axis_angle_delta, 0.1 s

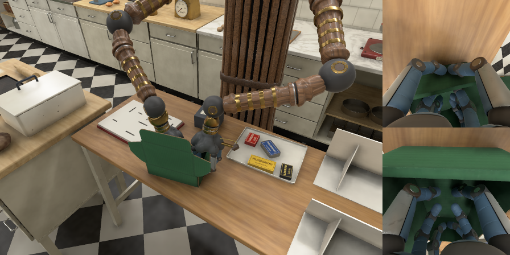R 686 -117 27, 4 27 -96, -76 63 15, 40, tips 0 -30 180, 29 0 179, 0 30 179, -29 0 179. L 676 5 35, 26 -4 -97, 66 74 15, 16, tips 0 18 172, 15 2 170, -2 -17 171, -16 -2 172. Base. Camera 1333 276 863, -69 -33 -65, -41 91 -3

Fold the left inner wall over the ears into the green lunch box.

right position: -0.2 0.0 -1.1; rotation: 0.94 0.34 -0.08 0.5; gripper: 4.4; thumb: 0.0 -0.3 0.2; index: 2.7 -0.2 0.9; middle: 0.0 0.0 0.0; ring: 0.0 0.0 0.0
left position: 0.0 -0.1 -0.3; rotation: 0.55 -0.40 0.73 0.7; gripper: 0.0; thumb: 0.0 -0.8 -0.3; index: -1.3 -0.2 -0.6; middle: 0.2 1.4 -0.7; ring: 1.5 0.2 -0.8
base: 0.0 0.0 0.0
